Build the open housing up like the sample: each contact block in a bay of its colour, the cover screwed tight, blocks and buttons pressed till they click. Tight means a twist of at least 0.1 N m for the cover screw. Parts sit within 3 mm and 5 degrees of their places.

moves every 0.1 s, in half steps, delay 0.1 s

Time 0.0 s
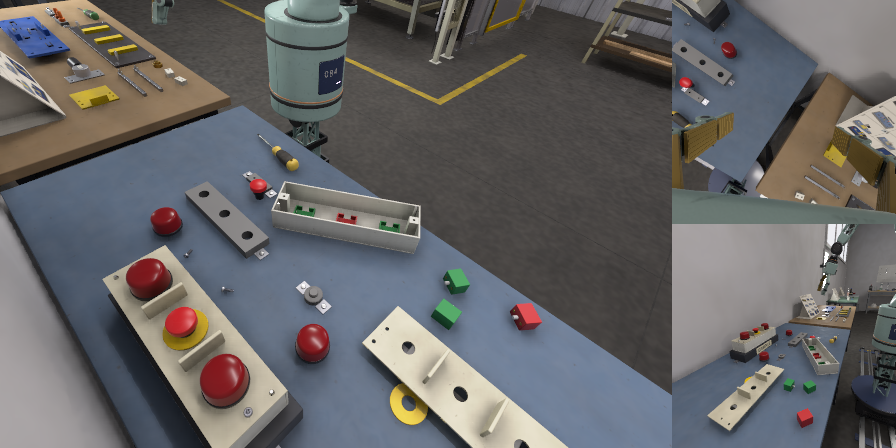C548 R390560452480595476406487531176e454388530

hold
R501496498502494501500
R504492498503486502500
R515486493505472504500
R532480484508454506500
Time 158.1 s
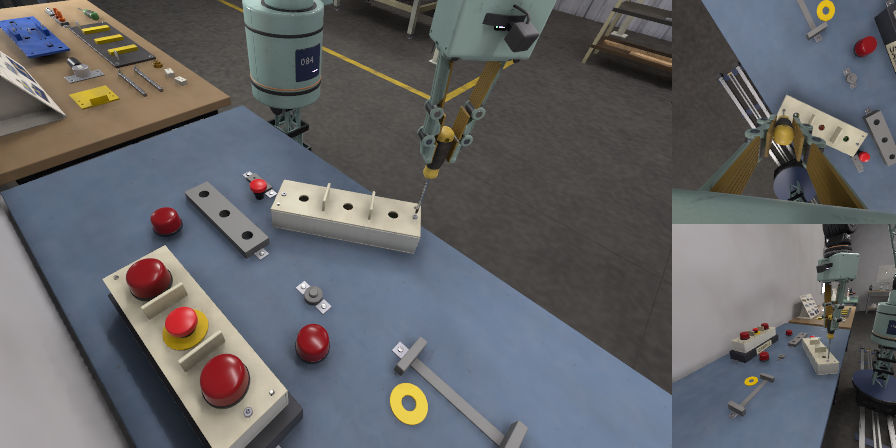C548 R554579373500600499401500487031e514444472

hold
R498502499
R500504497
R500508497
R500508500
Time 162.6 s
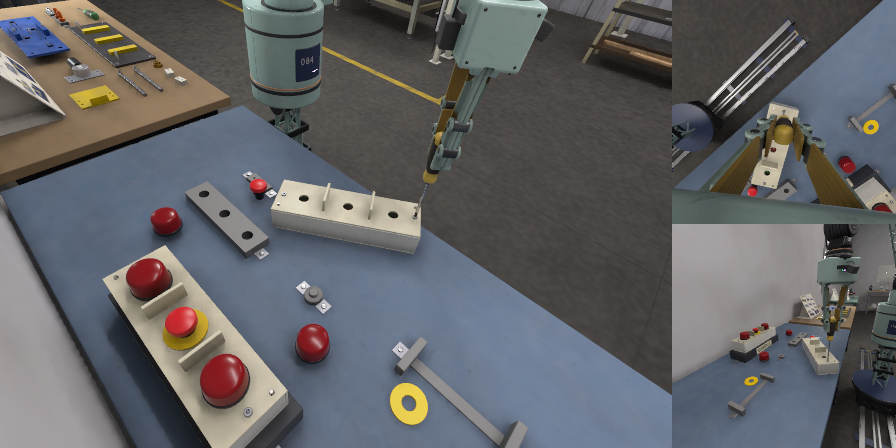C548 R555581373500600500479500402031e515445471

R498506499500580500500
R498506499502582501500
R498504499502572501500
R498496499500540500500
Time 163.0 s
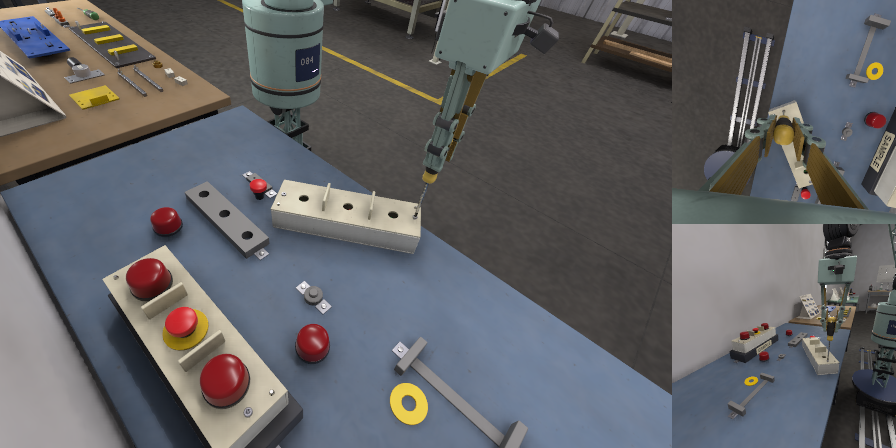C548 R555581372500600500427500431031e515446471

R500490500500502500500
R502490501500460500500
R502496501502432501500
R500502503502422501500
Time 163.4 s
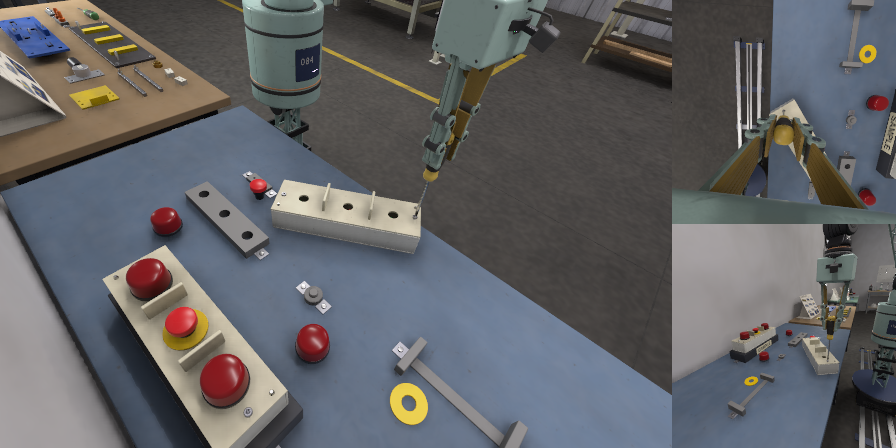C548 R555580372500600500435500424031e514445471

R502500504500422500500
R502500504500422500500
R500498503500422500500
R500500503501420498500
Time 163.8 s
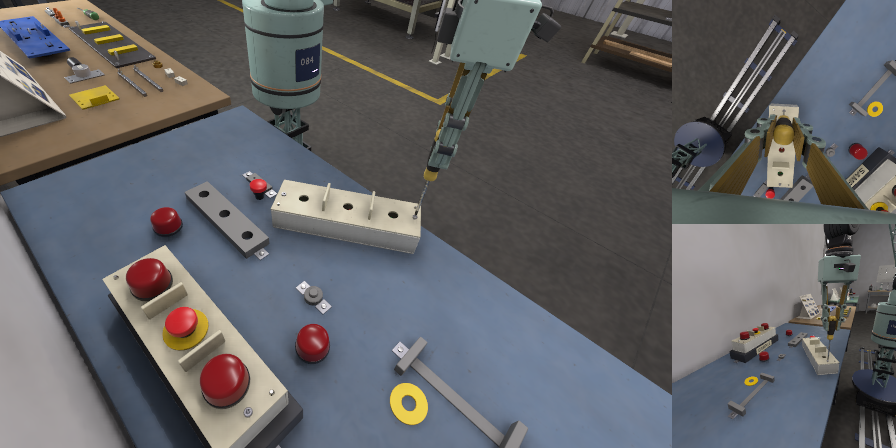C548 R555580373500600500482500402031e515445472

R500498503501420498500
R499500502500422500500
R498500503502422501500
R498500503502420501500
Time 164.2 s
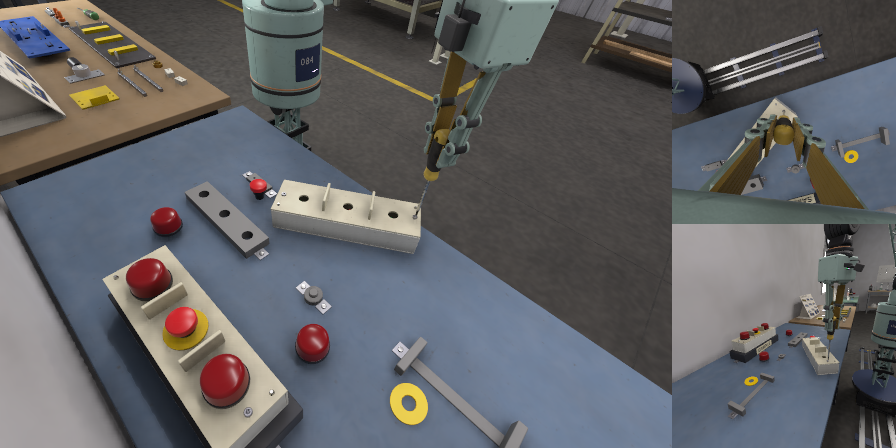C548 R555580374500600500548500412031e514444472

R498500503500420500500
R499500502500422500500
R497498500500422500500
R497500500500420500500
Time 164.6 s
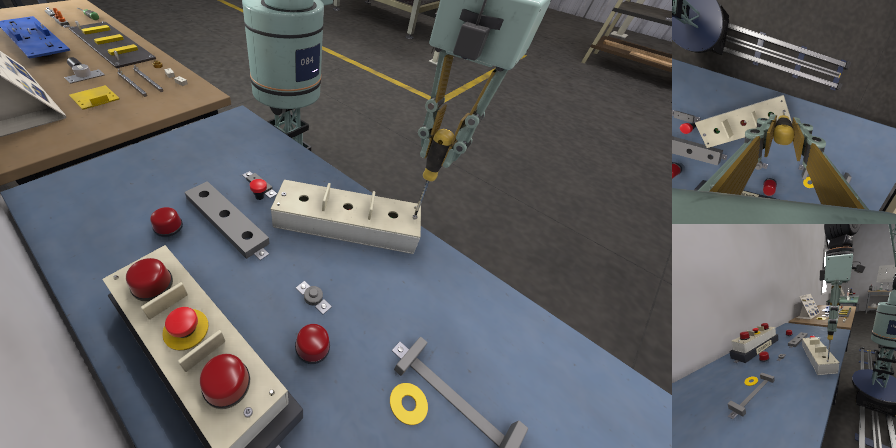C548 R555580374500600500590500456031e514444472

R496500502500420500500
R496500502500420500500
R497498500500422500500
R497498498500422500500
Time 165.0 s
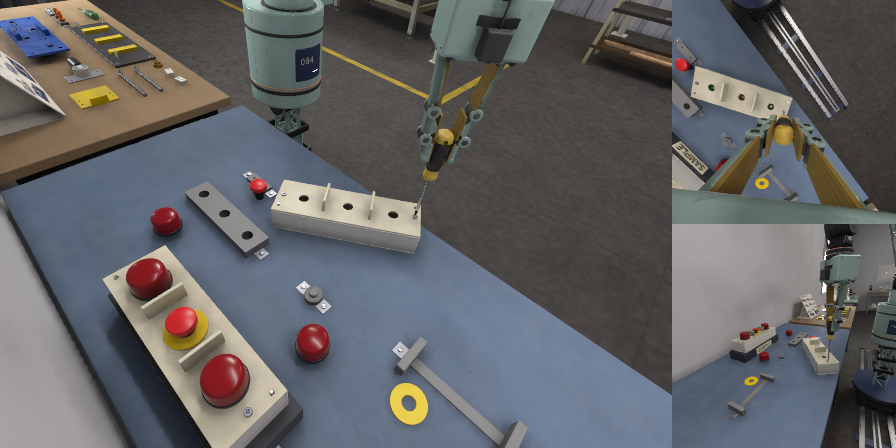C548 R554580374500600500600500508031e514443473

R497498498500422500500
R498500499500420500500
R498500499500420500500
R497500498500422500500
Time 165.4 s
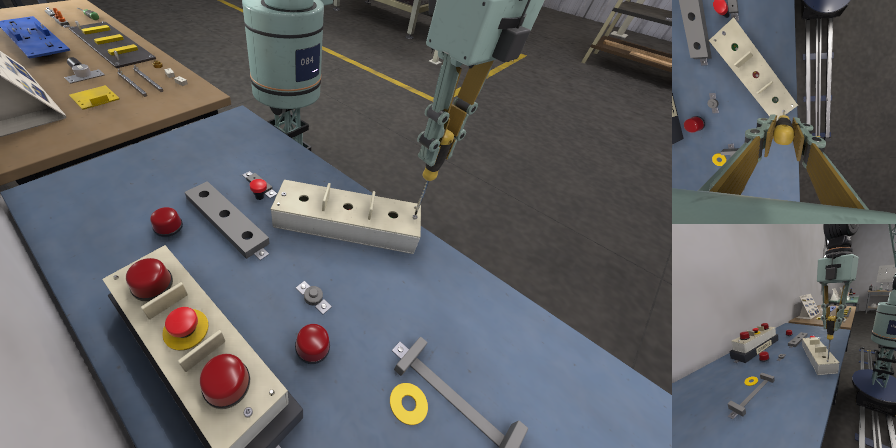C548 R554580374500600500572500570031e513443472

R498500496500422500500
R500500497500420500500
R500500497500420500500
R500500497500420500500
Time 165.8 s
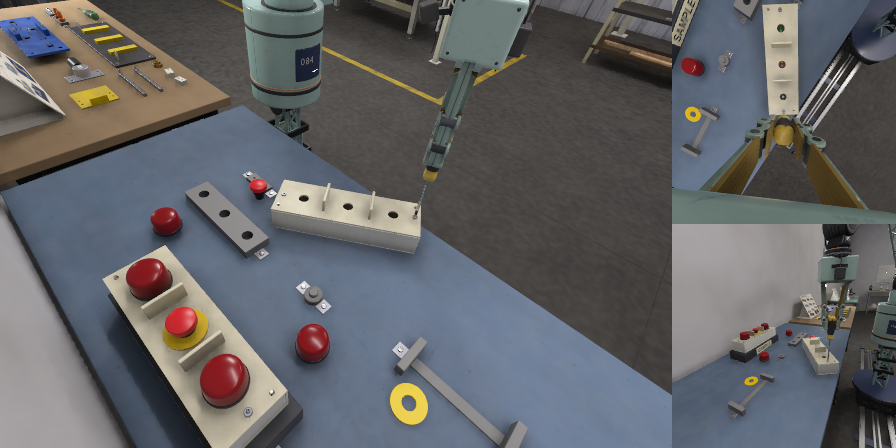C548 R553580373500600500526500597031e513444472

R500500497500420500500
R500502497500422500500
R500502497500420500500
R501506498500436500500
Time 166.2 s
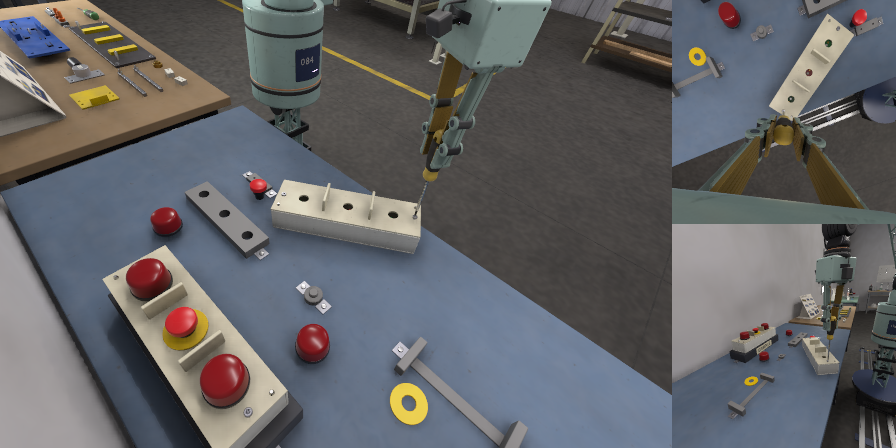C548 R553580373500600500459500591031e513445471

R501508498500468500500
R500508500
R499506502
hold
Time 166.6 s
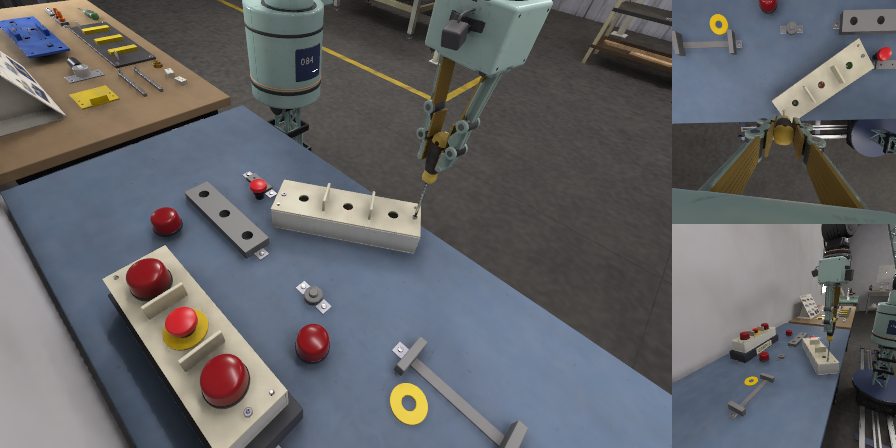C548 R553581373500600500440500580031e513445471

hold
R500506500502534501500
R500506503502568501500
R500506503500580500500
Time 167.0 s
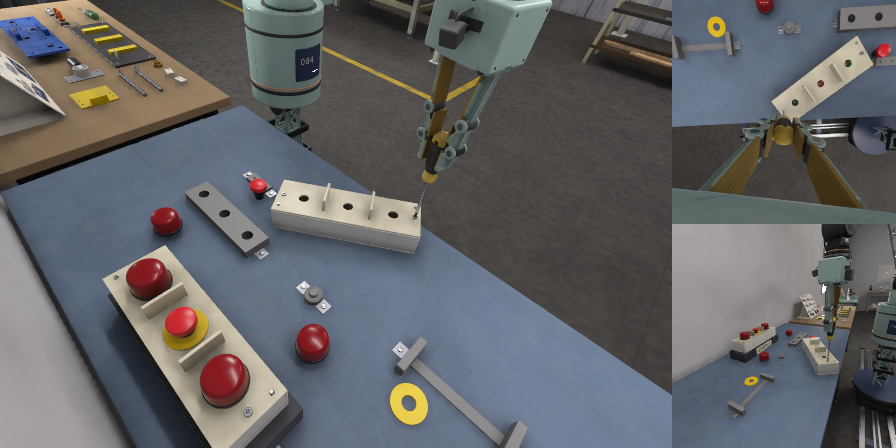C548 R553581373500600500455500589031e514445471

R499506504500580500500
R499506502500582500500
R500506503500582500500
R500506503500582500500
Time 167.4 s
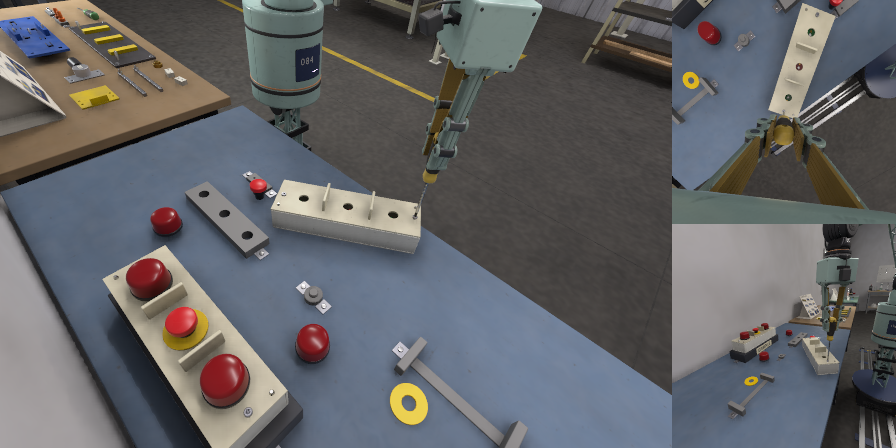C548 R553581373500600500506500600031e513444472

R500506503500582500500
R500506503502582501500
R502506501502582501500
R500506503500582500500
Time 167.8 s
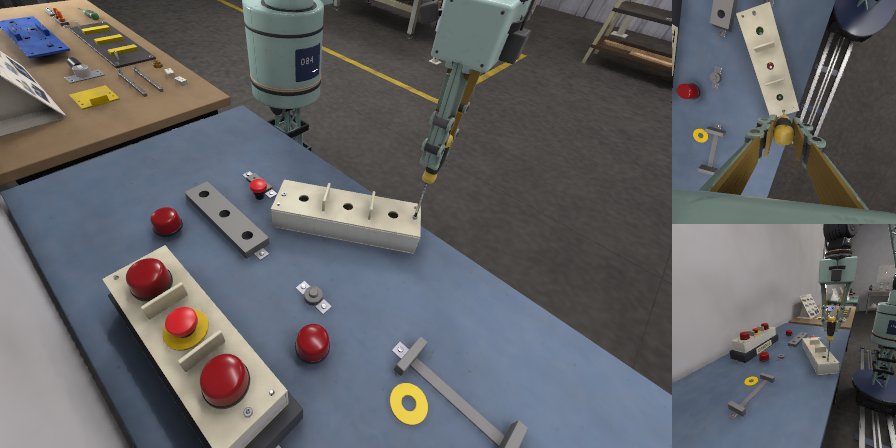C548 R554581374500600500568500573031e514444472

R500506503500582500500
R502506501502580501500
R503506500502582501500
R502506501502582501500
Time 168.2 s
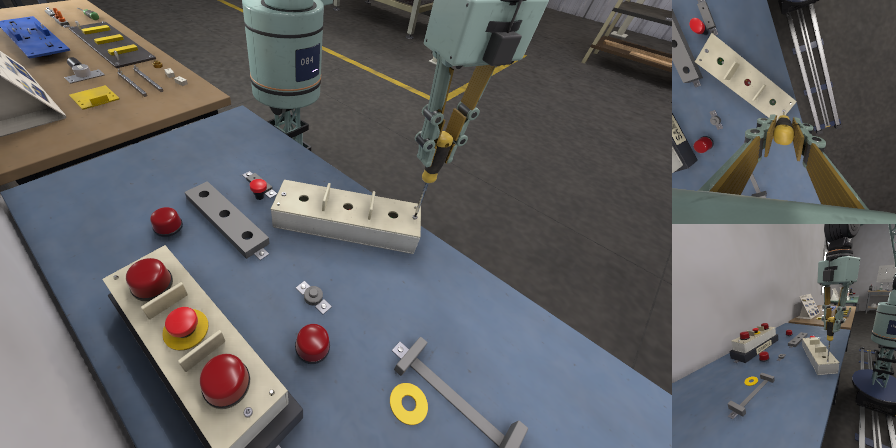C548 R554581374500600499596500528031e514444472

R502506501500582500500
R503506500502582501500
R503506500502582501500
R503506500502580501500
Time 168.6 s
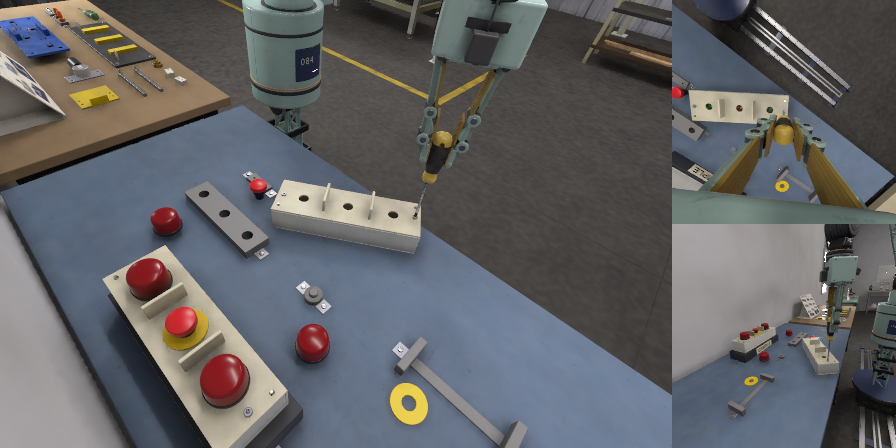C548 R555581374500600500592500461031e514444472

R502506501500582500500
R501506498500582500500
R501506498502582501500
R501506498502582501500
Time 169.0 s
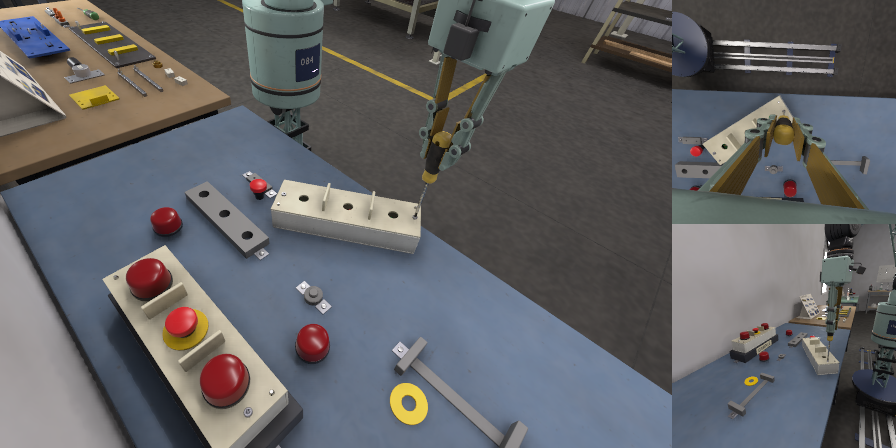C548 R555581374500600499553499415031e515445472

R501506498500582500500
R500506500500582500500
R500506497502580501500
R500506497502582501500
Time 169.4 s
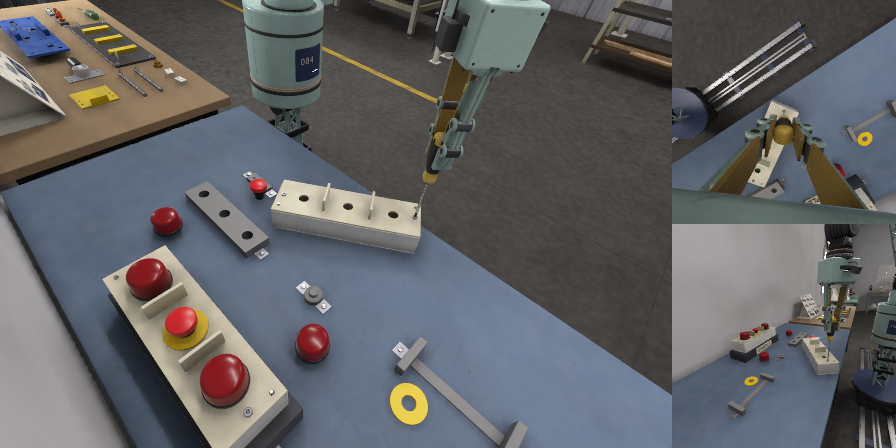C548 R555581373500600499494499400031e515445471

R498506499500582500500
R498506499500582500500
R498506499500580500500
R500504497502570501500
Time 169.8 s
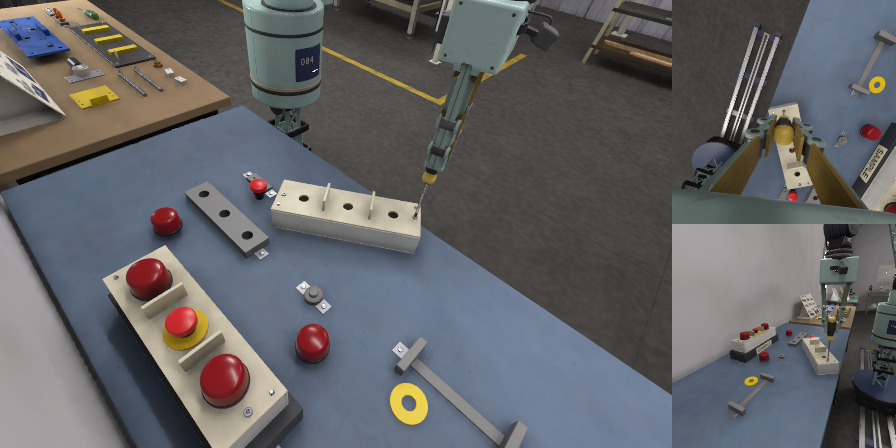C548 R555581373500600499444499417031e514445471

R500498500502542501500
R500492500500504500500
R500492503500462500500
R500494503500432500500
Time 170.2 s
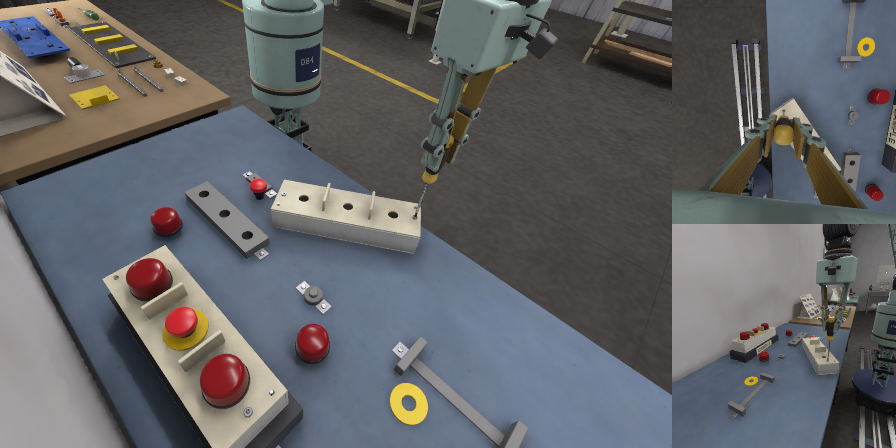C548 R555580373500600500425499434031e515445472

R502500501503422500500
R502500504503422500500
R500500503500420500500
R500500503500420500500
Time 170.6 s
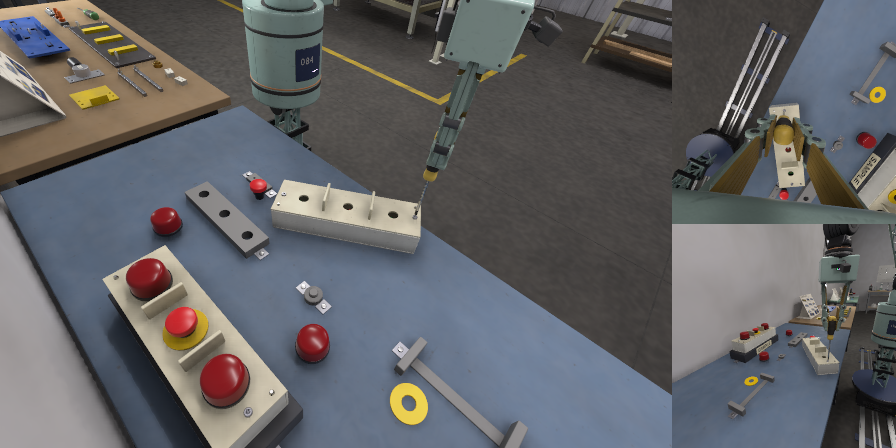C548 R555580373500600501474500403031e515445472

R500498503500420500500
R500500503500420500500
R499500504500422500500
R498498503500422500500
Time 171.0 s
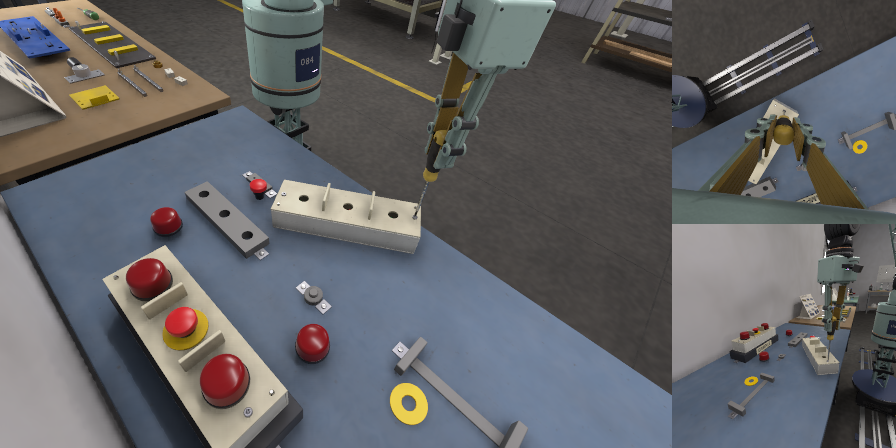C548 R555580374500600500535500406031e515444472

R499500502500422500500
R497500500503422500500
R497500500502420501500
R497500500500420500500
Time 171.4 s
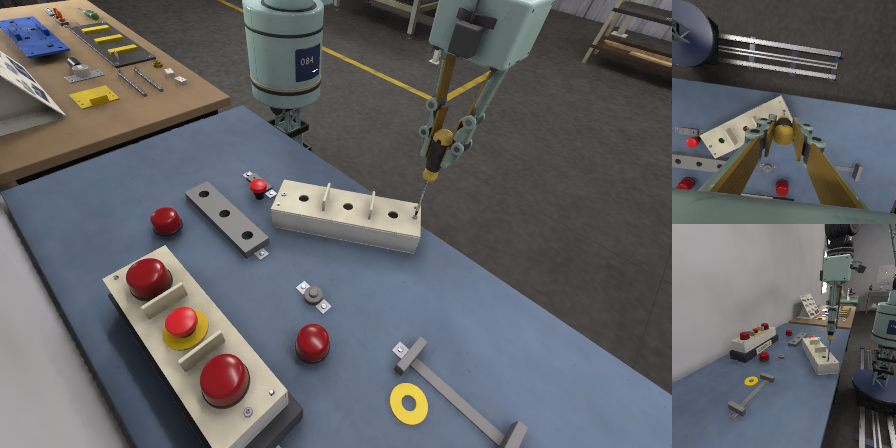C548 R555580374500600500577500437031e514444472

R498500503500422500500
R496500502500422500500
R497500500500420500500
R497498498500420500500
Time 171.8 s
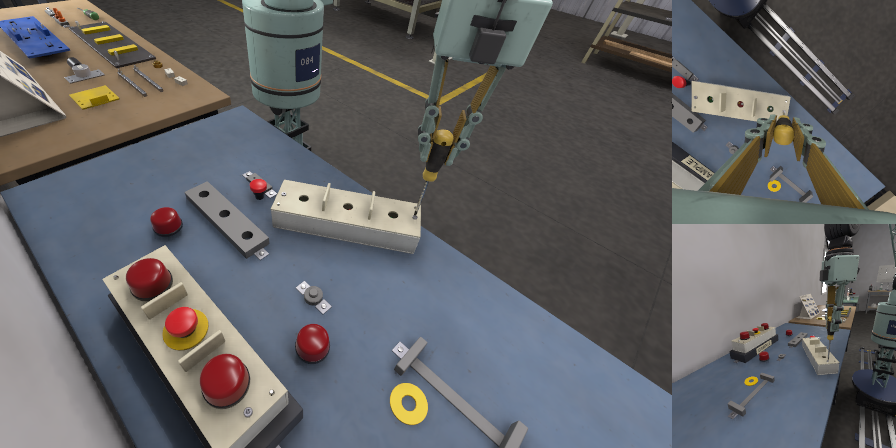C548 R554581374500600500600500500031e514444472

R497498498500422500500
R497498498500420500500
R498500499500420500500
R498500499500422500500
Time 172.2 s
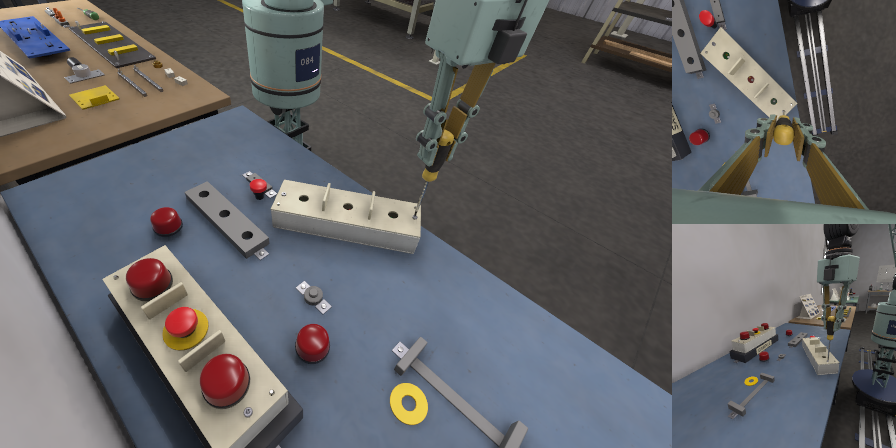C548 R554580374500600500581500558031e514444472

R498500496500422500500
R498498496500420500500
R500500497500420500500
R498500499500420500500
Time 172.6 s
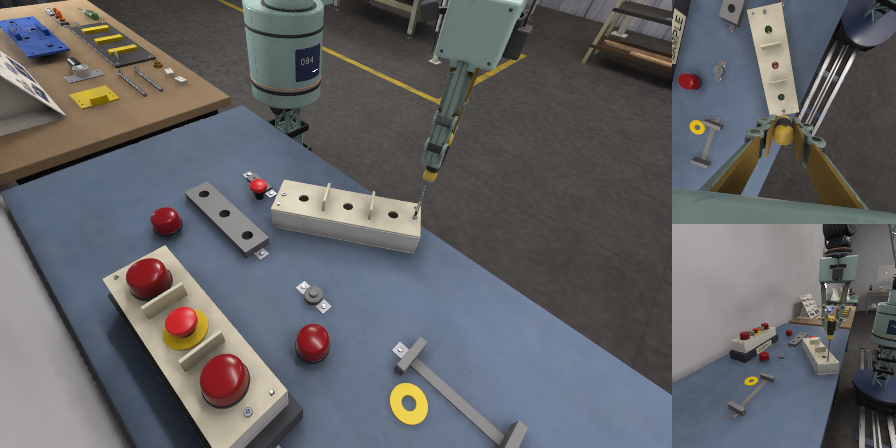C548 R553580373500600500533500594031e513444472

R500500497500420500500
R500500497500422500500
R501502498500422500500
R501502498500420500500
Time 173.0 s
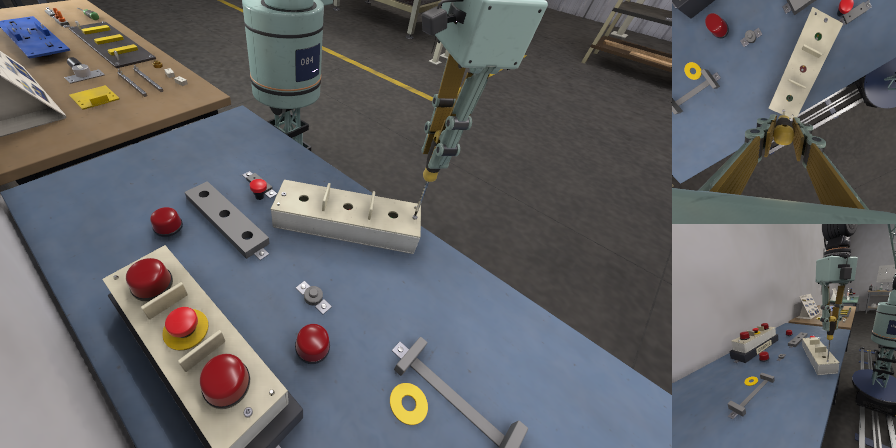C548 R553580373500600500474500596031e513445471

R502504497500434500500
R501510498500468500500
R500510500
R499506502500500500500
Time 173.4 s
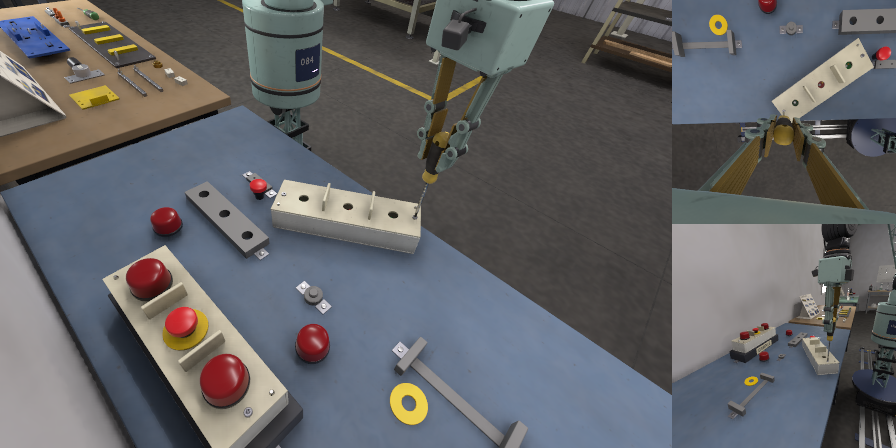C548 R554581372500600500440500580031e514445471

hold
hold
R499506502500534500500
R499506502500570500500
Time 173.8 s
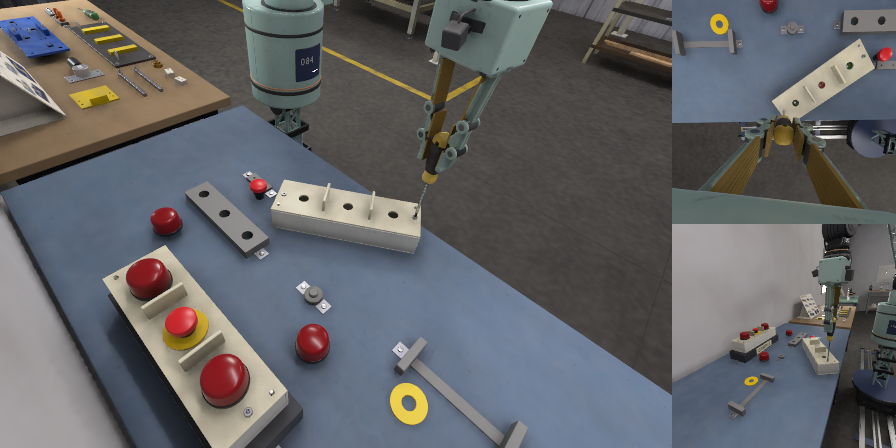C548 R553581373500600500442500582031e514445471

R499506502502582501500
R499506502502580501500
R498506503500580500500
R499506504500582500500
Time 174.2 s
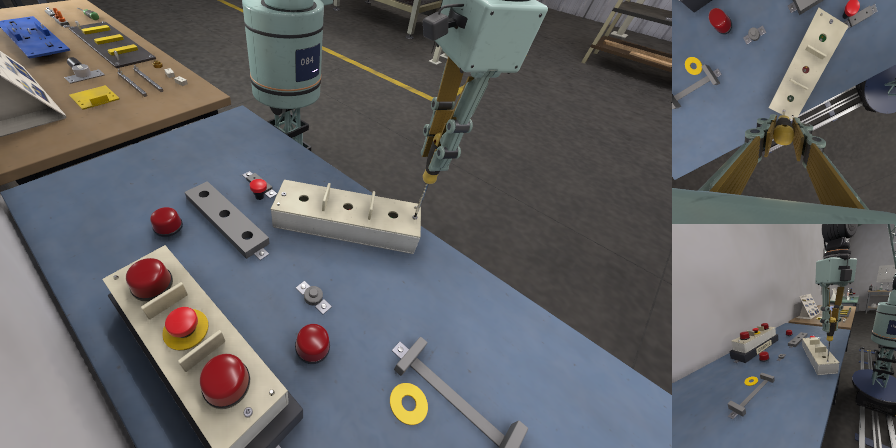C548 R553581373500600500491500600031e514445471

R500506503500582500500
R500506503502582501500
R500506503502582501500
R500506503500582500500
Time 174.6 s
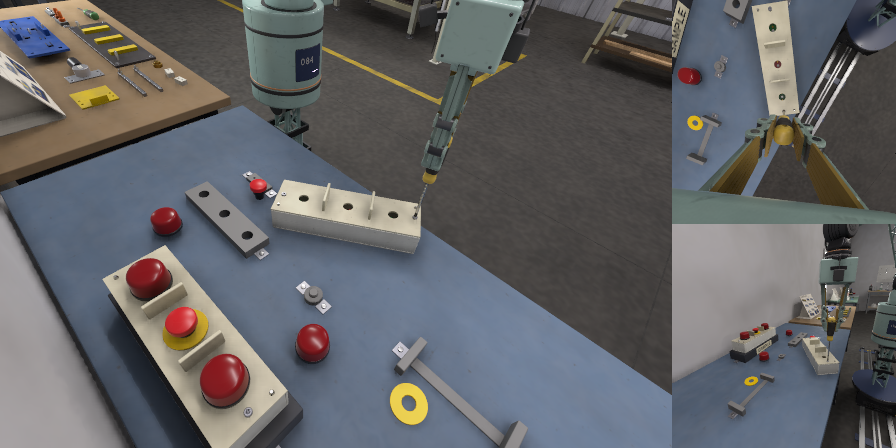C548 R553581374500600500556500583031e514444472

R500506503500582500500
R500506503502582501500
R502506501502582501500
R503506502502580501500
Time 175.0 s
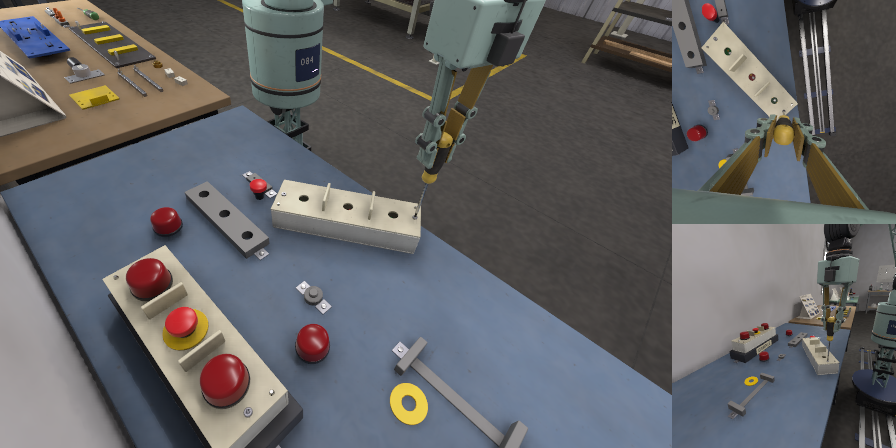C548 R554581374500600500594500535031e514444472

R503506502500582500500
R502506501502582501500
R502506501503582500500
R502506501503582500500
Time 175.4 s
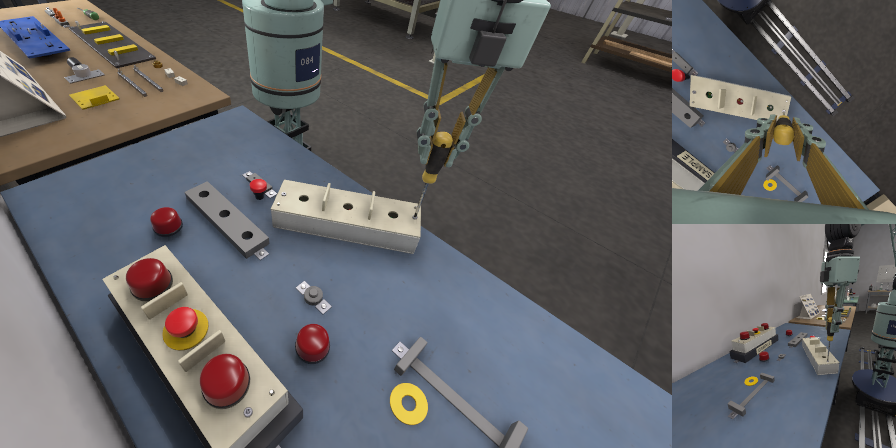C548 R554582374500600499597500475031e514444472

R502506501502582501500
R503506500502582501500
R503506500502582501500
R501506498503582500500
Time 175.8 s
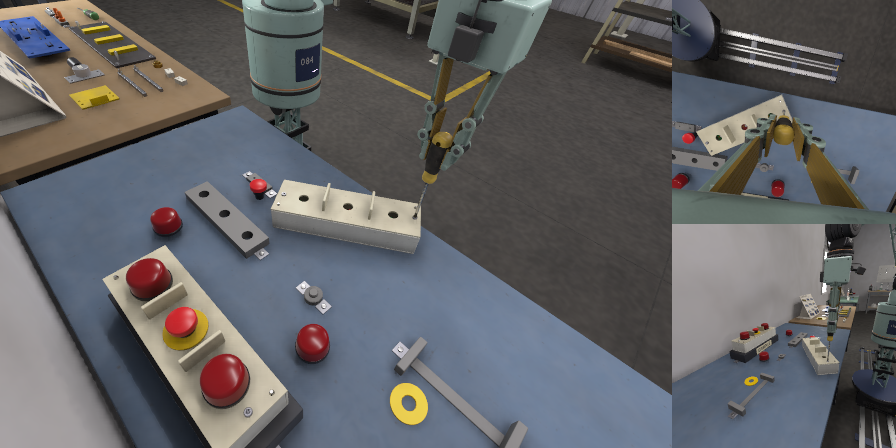C548 R555582374500600499571500429031e515444472

R501506498501580498500
R501506498501580498500
R503506500500582500500
R501506498502582501500
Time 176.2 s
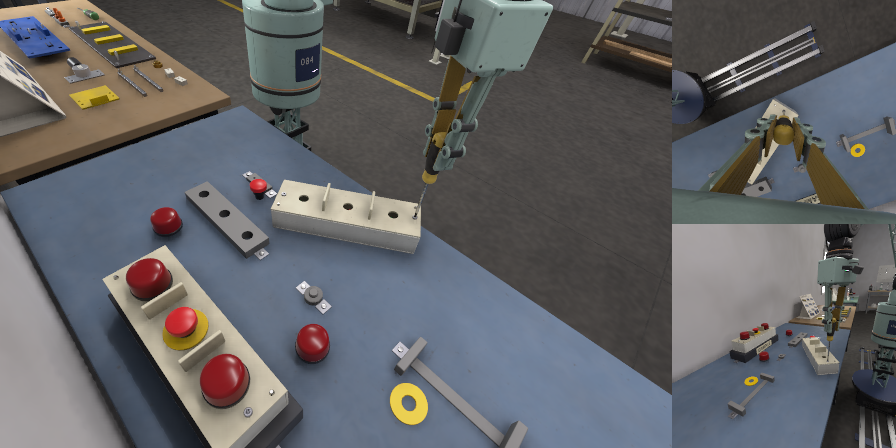C548 R555582373500600499517499402031e514445472

R501506498501582498500
R498506499501582498500
R498506499501582498500
R500506497500582500500
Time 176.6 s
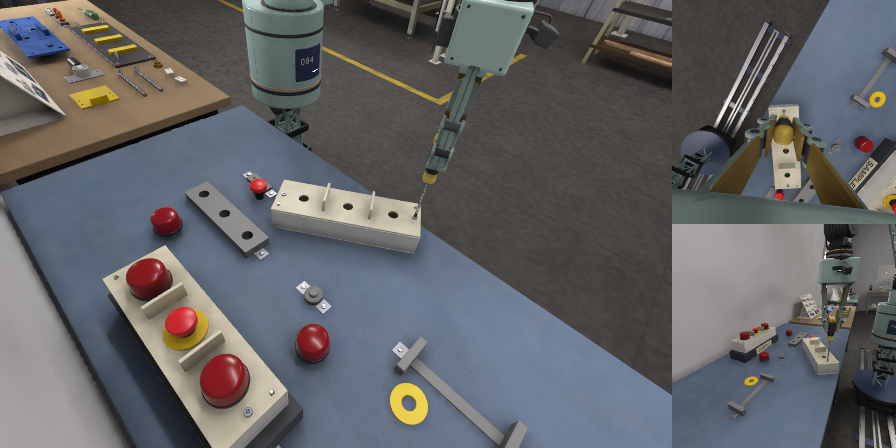C548 R555582373500600499457499410031e515445471

R500504497500570500500
R500498500501540498500
R500492500501504498500
R500492503501462498500
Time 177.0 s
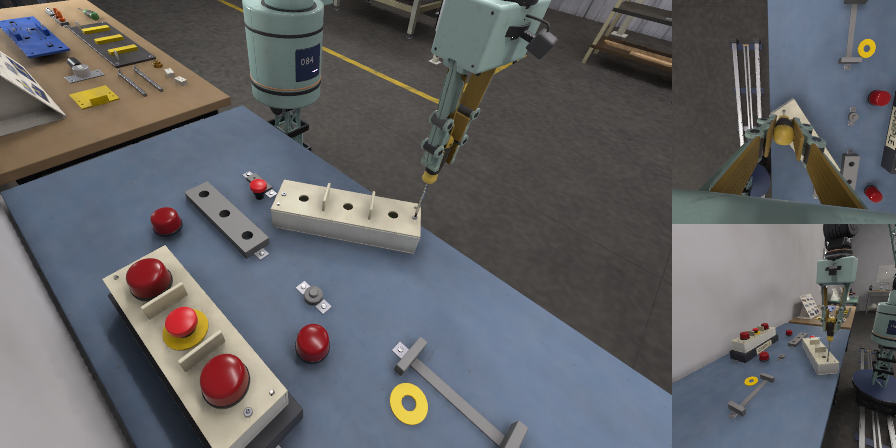C548 R555582372500600500421499439031e515446471

R502494504500432500500
R502500501500422500500
R500500503502420501500
R500500503502420501500
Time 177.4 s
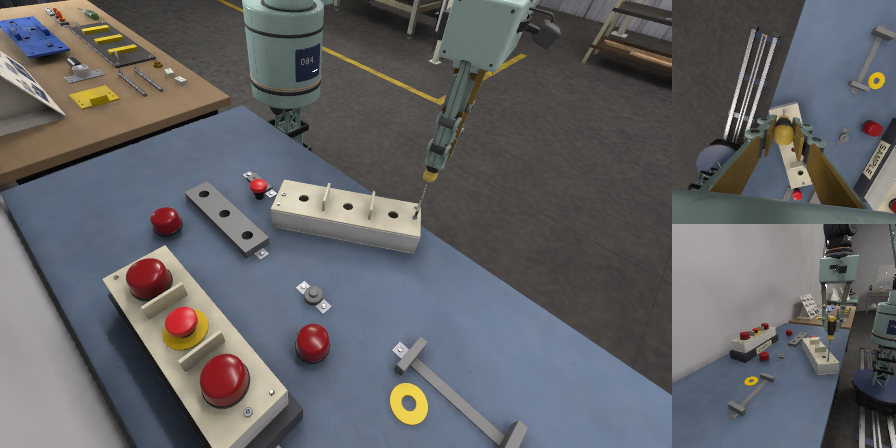C548 R555580373500600500460500408031e515445472

R500500503500422500500
R500498503500422500500
R499500504500422500500
R498500503500420500500
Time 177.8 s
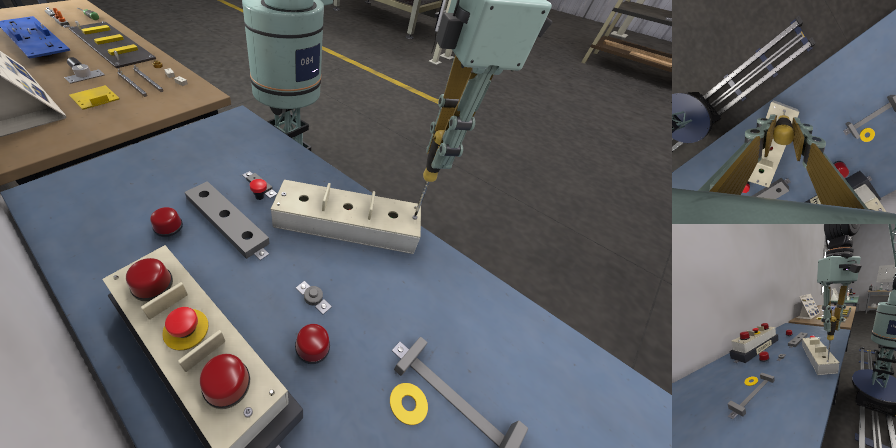C548 R555580374500600500520500402031e515444472

R498500503500420500500
R499500502502420501500
R499500502502422501500
R497500500500422500500
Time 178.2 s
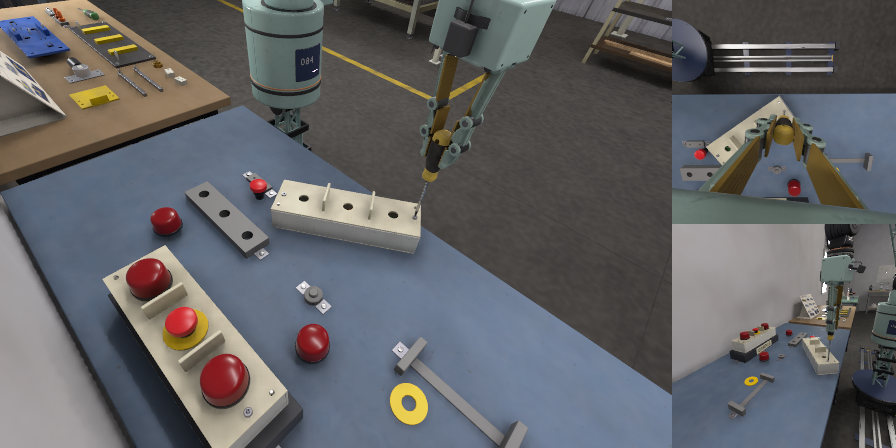C548 R555581374500600500567500426031e514444472

R496498502501420498500
R496498502500420500500
R496500499500420500500
R497500498500422500500
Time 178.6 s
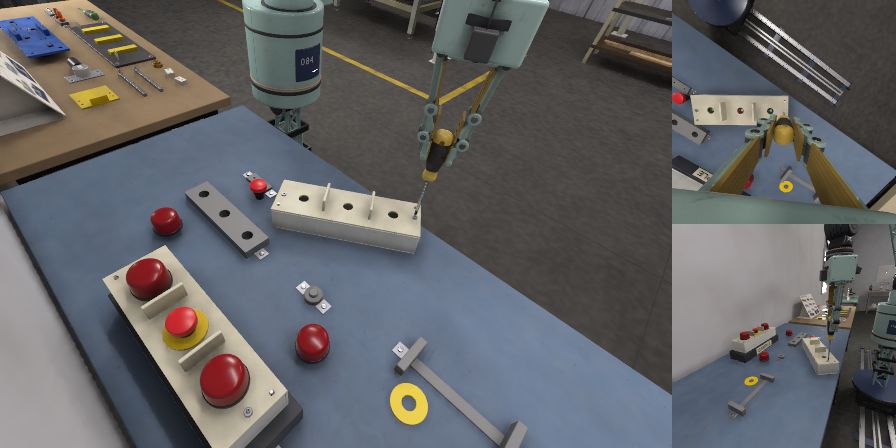C548 R554581375500600500599500485031e514444472

R497498498500420500500
R498498499500420500500
R498500499500422500500
R497500498500422500500
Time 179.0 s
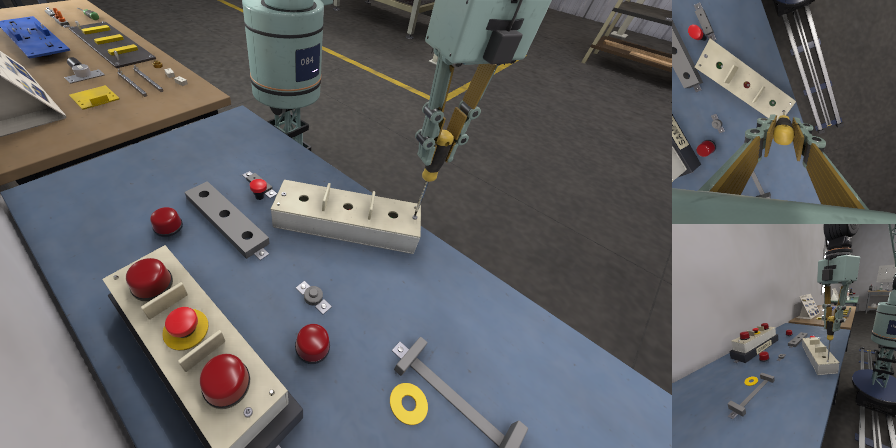C548 R554580374500600500589500545031e514444472

R497500498500420500500
R498498496500420500500
R500500497500420500500
R500500497500422500500
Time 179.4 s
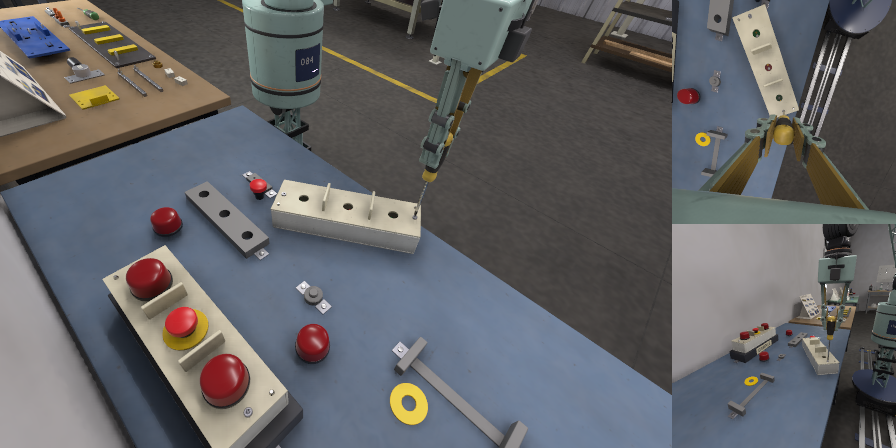C548 R553580374500600500554500584031e513444472

R500500497500422500500
R500500497500420500500
R501502498500420500500
R501502498500422500500
